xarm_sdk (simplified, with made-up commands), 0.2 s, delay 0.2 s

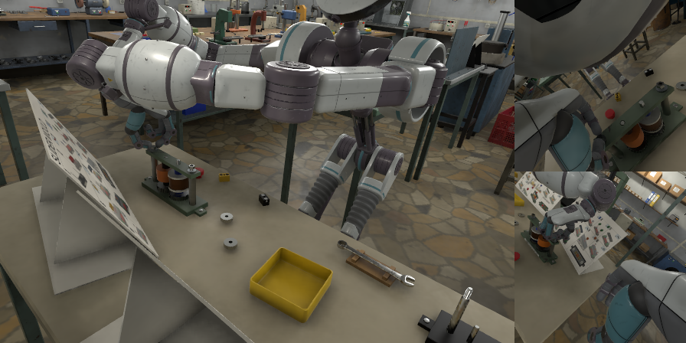R 574 -531 204, 0 0 -100, 94 35 0, 51, tips 21 22 153, 30 93 155, 6 94 154. L 689 -232 113, 0 0 -100, 99 -16 0, 0, tips 24 -44 133, 27 -73 135, 9 -54 92. Base. Camera 1152 532 514, -67 -57 -47, -67 74 7
right.set_servo_cartesian([574.1, -531.0, 203.8, 179.8, 0.1, 110.4])
right.set_gripper_position(363)
right.move_thumb(21.3, 22.3, 152.8)
right.move_index(30.2, 93.4, 154.5)
right.move_middle(5.9, 93.6, 154.1)
left.set_servo_cartesian([688.6, -232.3, 113.3, -179.7, 0.0, 80.7])
left.set_gripper_position(0)
left.move_thumb(24.3, -43.6, 132.6)
left.move_index(27.2, -72.6, 135.1)
left.move_middle(8.9, -54.2, 92.0)
base.move(0.0, 0.0, 0.0)

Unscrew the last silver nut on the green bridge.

right.set_servo_cartesian([574.2, -530.6, 203.6, 179.8, 0.1, 110.4])
right.set_gripper_position(362)
right.move_thumb(21.3, 22.4, 152.8)
right.move_index(29.9, 93.5, 154.5)
right.move_middle(5.7, 93.9, 154.0)
left.set_servo_cartesian([689.2, -231.7, 112.8, -179.8, 0.0, 82.7])
left.set_gripper_position(4)
left.move_thumb(24.3, -47.5, 131.7)
left.move_index(28.2, -66.2, 132.5)
left.move_middle(8.9, -54.2, 86.6)
